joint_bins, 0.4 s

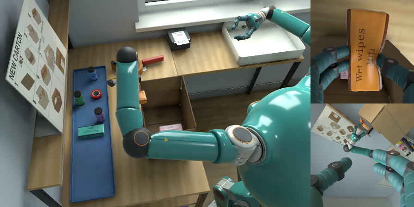R joints 52 75 -20 82 -17 77 -35, 509 -254 294, 1 100 -4, -75 -1 -67, 30, tips 0 -24 145, 12 23 146, -12 24 147. L joints 110 88 -68 95 -76 101 6, 501 367 273, 1 1 -100, 88 -47 1, 35, tips 0 27 146, 12 -25 147, -12 -24 147. Torso joints 413. Base. Camera -88 672 1144, 48 -34 -81, -60 -80 -2

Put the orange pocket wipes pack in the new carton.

128 128 128 128 128 128 128 61 128 128 128 128 128 128 128 128 128 142 108 130 166 143 125 190 40 128 129 128 128 128 128 128 128 128 127 128 128 128
